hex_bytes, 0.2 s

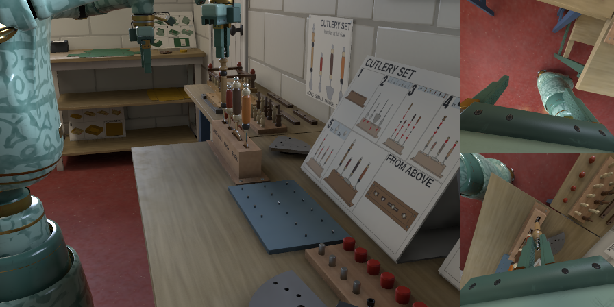R -21 147 1212, 0 100 0, 55 0 84, 12. L -260 212 1431, 0 100 0, 24 0 -97, 110. Base. Camera 402, 0 33 94, 100 1 0

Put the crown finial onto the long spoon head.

805807800802806BA8FFF800800800800800800000800800800
